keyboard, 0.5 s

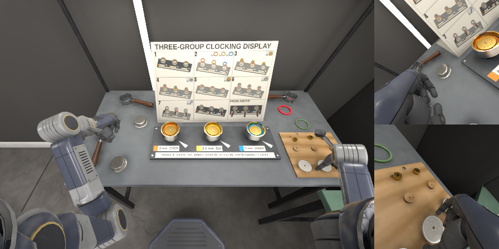R 591 643 266, 1 100 0, 94 -1 34, 43, tips 15 7 125, 15 87 126, 6 44 74, -10 40 66, -21 39 60. L -293 538 350, 0 100 1, -19 1 -98, 4, tips 18 -33 106, 18 -61 108, 7 -43 74, -10 -40 66, -21 -39 60. Base. Head 0 53. Camera 660, 0 80 60, 100 0 0

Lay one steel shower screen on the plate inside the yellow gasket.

R> d1 f1 x3 thumb 0 4 0 index 0 -4 0 middle -1 0 -1 little 0 -1 0
